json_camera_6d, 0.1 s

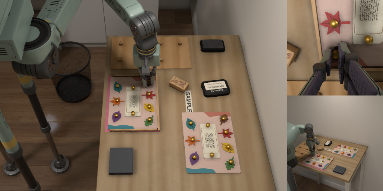R 18 -56 1300, 6 61 79, -100 0 8, 10. Base. Camera 1016, 0 -61 -79
{"arm": {"position": [0.018, -0.056, 1.300], "rotation": [-0.049, 0.795, -0.605, -0.997, 0.000, 0.081], "gripper": 0.010}, "base": [0.000, 0.000, 0.000]}

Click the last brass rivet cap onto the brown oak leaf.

{"arm": {"position": [0.018, -0.052, 1.306], "rotation": [-0.049, 0.794, -0.606, -0.997, -0.004, 0.075], "gripper": 0.000}, "base": [0.000, 0.000, 0.000]}
